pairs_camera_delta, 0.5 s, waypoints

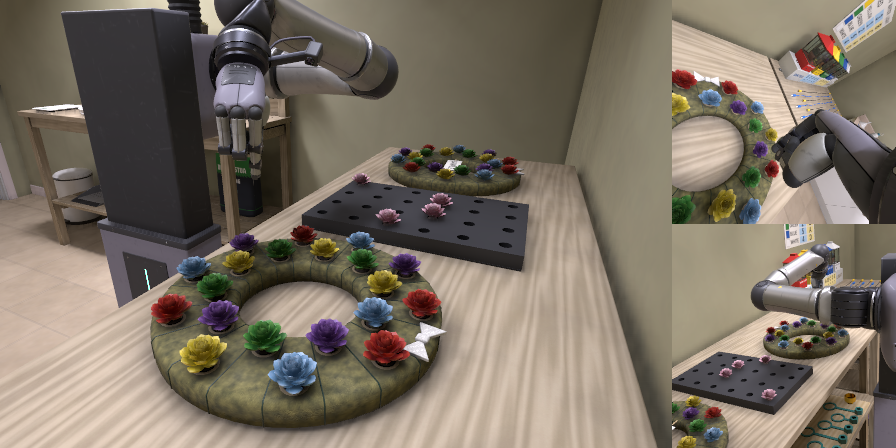R -93 -62 459, -1 92 38, 5 38 -92, 0, tips 18 37 68, 14 41 105, 5 36 63, -8 33 55. Base. Camera 1177, 1 -92 -39

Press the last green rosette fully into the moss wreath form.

position x=-4 y=-33 z=+21 rotation rx=+0.5 ry=+0.0 rz=+0.1 thumb thumb_x=+1 thumb_y=+0 thumb_z=+0 index index_x=+0 index_y=+0 index_z=+1 middle middle_x=+0 middle_y=+0 middle_z=+0 ring ring_x=+0 ring_y=+0 ring_z=+0 | base forward=+0 left=+0 turn_left=+0.0
